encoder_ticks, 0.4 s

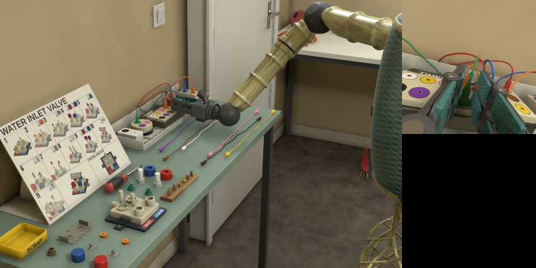R joints 94 37 42 88 -21 66 141, 986 -318 74, 99 -12 0, -12 -99 0, 20. Torso joints 686. Base. Camera -23 1583 906, 39 -82 -41, -90 -43 0
3114,2469,2527,3053,1810,2798,3652,20,686,0,0,2048

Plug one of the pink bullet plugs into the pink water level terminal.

3145,2489,2548,3165,1955,2851,3575,20,687,0,0,2048
